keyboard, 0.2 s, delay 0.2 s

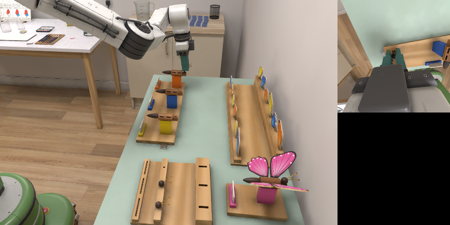R 65 522 1122, 12 99 -2, -14 -1 -99, 15. Base. Camera 638, -1 56 83, 100 2 0

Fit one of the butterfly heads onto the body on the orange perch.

> f3 x15
